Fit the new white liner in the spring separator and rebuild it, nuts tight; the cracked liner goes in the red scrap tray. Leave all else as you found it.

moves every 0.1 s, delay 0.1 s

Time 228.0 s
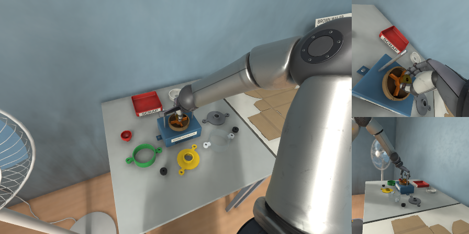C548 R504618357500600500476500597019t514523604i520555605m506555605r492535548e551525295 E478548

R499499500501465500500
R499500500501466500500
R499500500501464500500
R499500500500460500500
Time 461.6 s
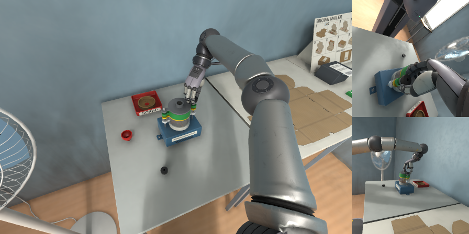C548 R518601363501600500444501417026t513520605i520559605m506559605r492534555e548557314 E478548

Rt500504500i500495500m500495500
Rt499500500i500499500m500499500
Rt500508498i499497499m500497498r500500499
Rt501516495i499494498m499493497r500500498
Rt502521493i499491497m499490496r500500497
hold
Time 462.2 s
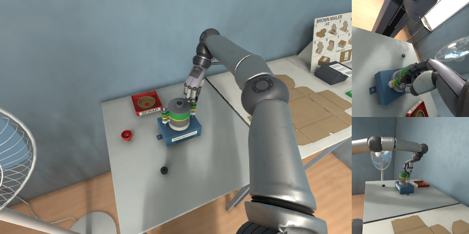C548 R518601364500600500444500417021t513523604i520555605m505556605r492534555e548557314 E478548

R499499498500513500500i498490497m500490496r500500498
R499500499500536500500r500500498e541495488
R500500499500558500500r500500498
R500499499500571500500
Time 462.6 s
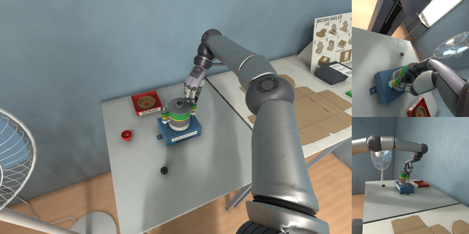C548 R518601363501600500434501425019t513523604i520555605m505555605r492534552e552556313 E478548

R500499499500574501500r500500498
R499500499501572502500
R499500499501567502500e547495464
R499499499501561502500r500501498
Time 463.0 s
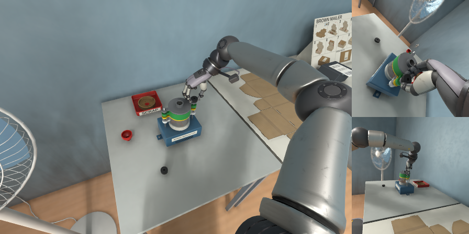C548 R518601364502600500400502493019t513524604i520555605m505556605r492534549e573552302 E478548

R499499499501556501500
R499499499501553501500
R499499499501551501500e501472483
R499499500501551501500r500501499
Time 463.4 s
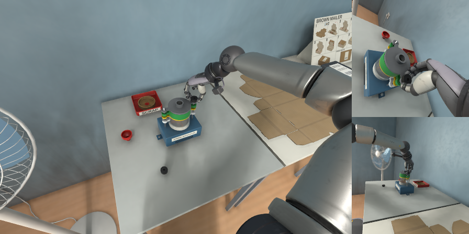C548 R518601363501600500417501555019t513524604i520555605m505556605r492535548e582549294 E478548

R499499500500551501500
R500499500500552501500e465451493
R500499500501552501500
R500499500501552501500e454462499
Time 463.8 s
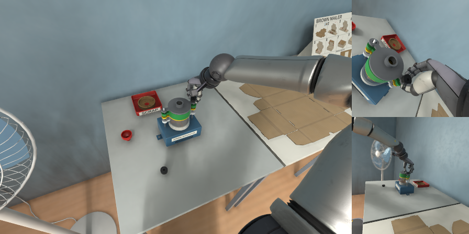C548 R518601363501600499459501591019t512524604i520555605m505556605r492536547e576535290 E478548

R500499500501556500500
R500500500501562500500e441477508
R500499500501568500500
R500499500501573500500
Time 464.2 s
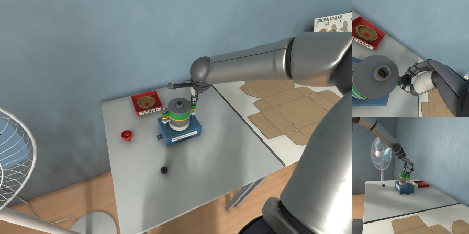C548 R518601364501600499518501598019t513524604i520555605m505556605r492536547e560524290 E478548

R500499500501576500500e436506521
R500500499501578500500
R500500499501578500500e450527528
R499500498501578500500m500493498r499501500
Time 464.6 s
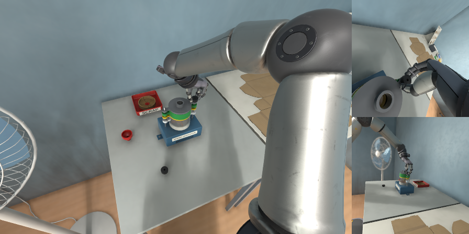C548 R519601364500600500585500553019t513522604i520554605m505554605r492536547e540523296 E478548

R499500498500565500500
R499500498500542500500
hold
Rm499491497
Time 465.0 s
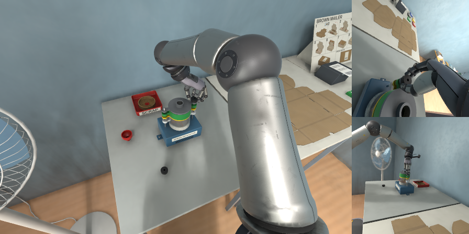C548 R519601364501600500598499482019t512523604i520554605m505555605r491536547e527533303 E478548

hold
hold
hold
Re510504504
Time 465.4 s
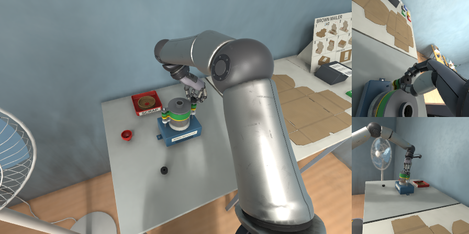C548 R518601364501600500597499476019t512522604i520554605m505555605r491537547e526534304 E478548

Re516506506
Re520509508
R500499498500500501500
hold
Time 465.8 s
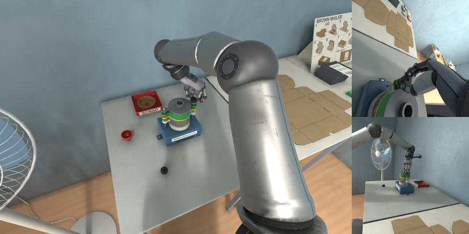C548 R518601364501600500597499476019t512523604i520554605m504555605r491537547e530536306 E478548

hold
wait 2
Rt501511497i499495499m500495498
Rt500501500i500499500m500499500
Rt500499500i500501500m500501500
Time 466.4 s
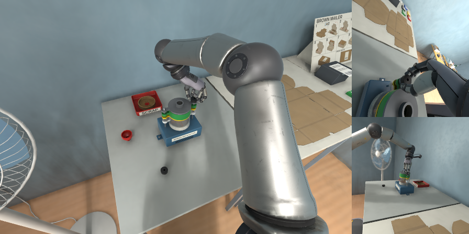C548 R518601363501600500597499476021t512521604i520555605m504555606r491537547e532537306 E478548

Rt500498500i500503500m500503500
Rt500497500i500504500m500504500
Rt500495500i500506500m500507500r500499502
Rr500498505
Rt500498500r501498505
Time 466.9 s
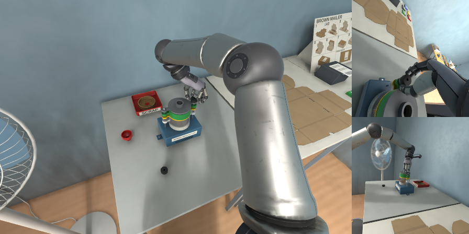C548 R518601363500600500597500476030t512517604i520560605m505561606r491536548e532537306 E478548

Rm501501500r501498505
Ri500501500r500499504
Rr500500503
hold
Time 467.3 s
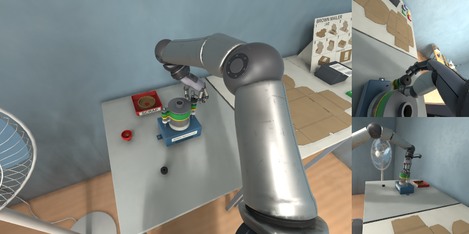C548 R518601363500600500597500476034t512516604i520562605m505563606r492534554e532537306 E478548

R499494499r500500501
R499484499
R497474496500493500500e505489493
R494468489500480500500e513477484
R490473481500464500500e522469477
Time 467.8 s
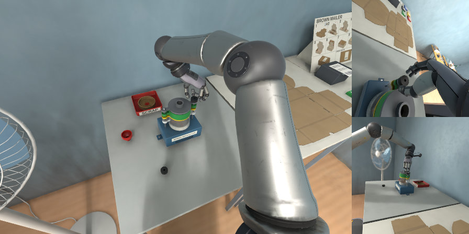C548 R518598363500600500597500477034t512516604i520563605m505563606r492534555e532535305 E478548

R486486474500450500500e531466472
R484500469500440499500e537471471
R482510466500435500500e543478473
R482514465500433500500e546486475
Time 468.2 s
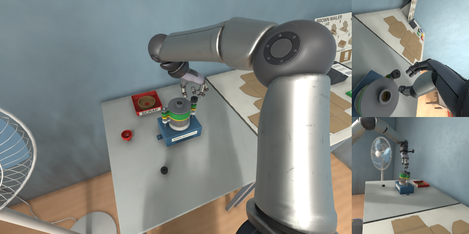C548 R515592357500600500597500524034t512516604i520563605m505563606r491534555e541525298 E478548

R481515465499433500500e549494478
R481515464499433500500e551503482
R481515465499433500500e553511485
R481516465500433500500e555519487
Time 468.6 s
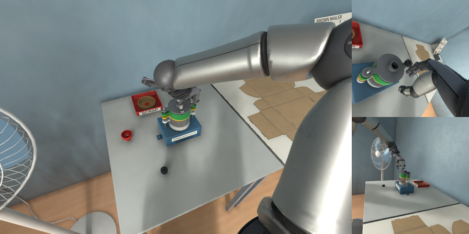C548 R509597345500600500547500589034t512516604i520563605m505563606r491534555e560523289 E478548

R481516465500432500500e558535493
R480516464500432500500e563558502
R481515465500433500500e559569505
R482515467500433500500e546563503
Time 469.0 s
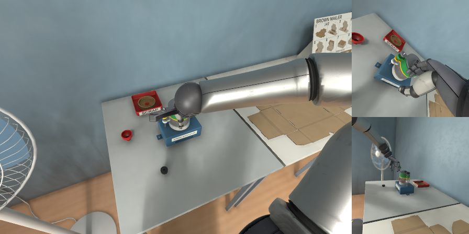C548 R503602335501600500482500598034t512516604i520563605m505563606r491534555e574531288 E478548

R483515468500433500500e530547500
R482515467500433500500e516532502
R482514467500433501500e505522507
R482517468500433501500e493513515
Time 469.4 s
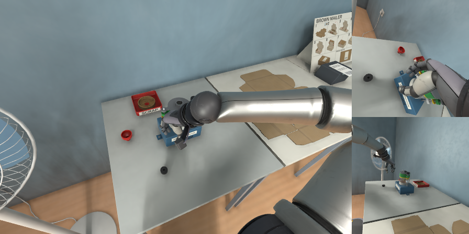C548 R498607324501600499420502560034t512516604i520563605m506563606r491534555e586548289 E478548

R482523469500434501500e483511523
R483534473500442501500e476510528
R488548480500458501500
R492555487500474501500
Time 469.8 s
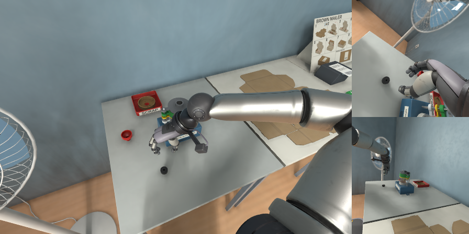C548 R492614314502600500400502493034t512516604i520563605m506563606r491534555e582552295 E478548

R497552494
R499541497
R500524499
hold
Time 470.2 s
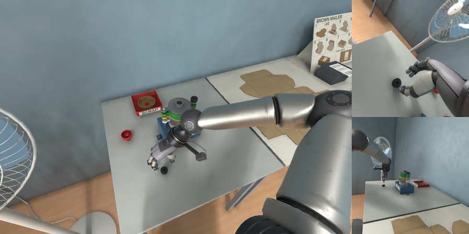C548 R491631311501600500404501471034t512516604i520563605m505563606r491534555e576556302 E478548

R499503499
hold
hold
hold
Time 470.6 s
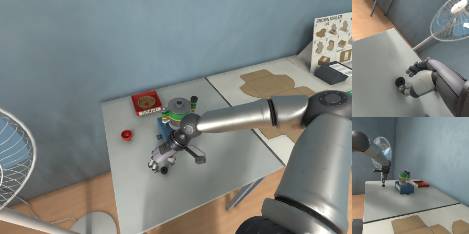C548 R491634311501600500404501470034t512516604i520563605m505563606r491534555e576557302 E478548

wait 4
R499500500
hold
hold
hold
R499506500
R499513500
R499518500
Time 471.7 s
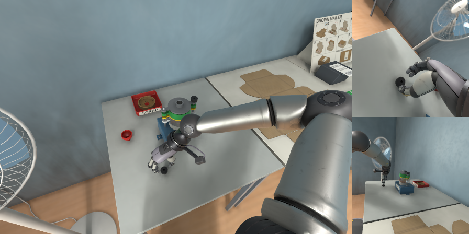C548 R490635312501600500404501470034t512516604i520563605m505563606r491534555e575557303 E478548

R499518500
R500513499
hold
hold
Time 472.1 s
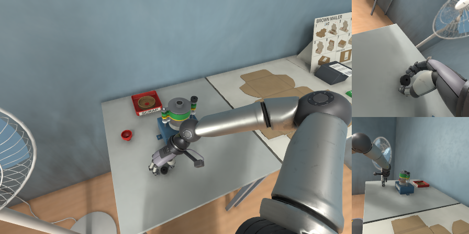C548 R490640312501600500404501470034t512516604i520563605m505563606r491534555e573559304 E478548

hold
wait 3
Rt500505500i500495500m500494500
hold
Rt500505500i500495500m500494500
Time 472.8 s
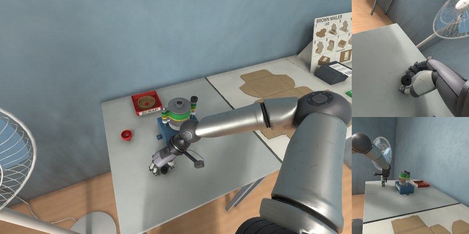C548 R490640311501600500404501470029t512518604i520560605m506560606r491534555e573559305 E478548

Rt500504500i500495500m500494500
Rt500504500i500495500m500494500
Rt500499500i500495500m500499499
Rt501505499i500498500m500497499
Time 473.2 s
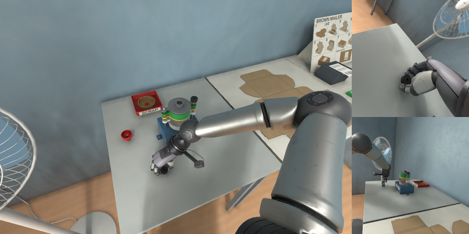C548 R490640311501600500404501470022t512520605i520555606m506555606r491534555e573559305 E478548

Rt501514496i499496498m499494497r500500498
Rt502521493i499493497m499491496
Rt501516496i499494498m500493497r500500497
R499493500i499493498m500492497
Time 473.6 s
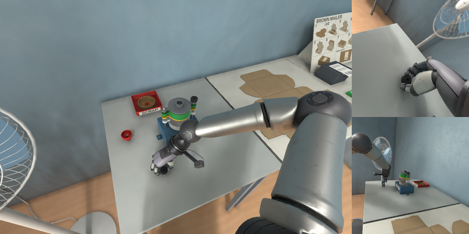C548 R490640311501600500404501470019t513523604i520555605m505555605r492534554e573559304 E478548

R499482501r500500498
R499466507500499500500r500500498
R499452516500497500500
R500444529500495500500r500500498
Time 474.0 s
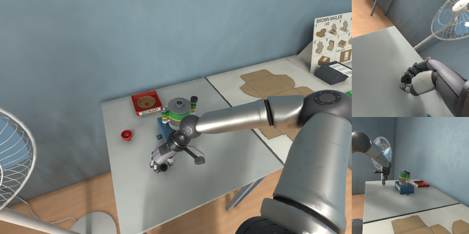C548 R490634313501600500405501470019t513522604i520555605m505555605r492534551e574558303 E478548

R500442540500493500500
R500442547500491501500r500501498
R499443551500491501500
R499444552500490501500t501516495i498492498r500501498e476491512
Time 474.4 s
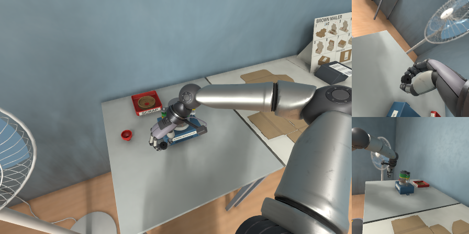C548 R491616326500600500407500463019t513522604i520555605m505555605r491534549e574554302 E478548

R499444552500490500500t501517495m500491497e470490514
R499447552500486500500t501519494i498491497m500490496r500501499
R499452551500479500500t501521493i499489497m500489496
R499467542501470500500r500501499
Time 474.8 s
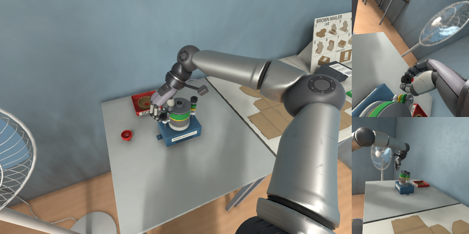C548 R491597345500600500415500448019t512523604i520554605m505554605r491535547e561550308 E478548

R499487527501460500500
R499504513501458500500
R499513505500463500500
R500513501500473500500
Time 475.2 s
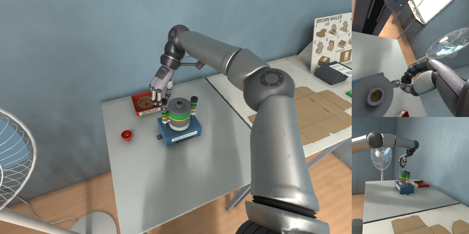C548 R490594352500600500440500420019t512523604i521554605m506555606r491536547e547552312 E478548

hold
hold
hold
hold
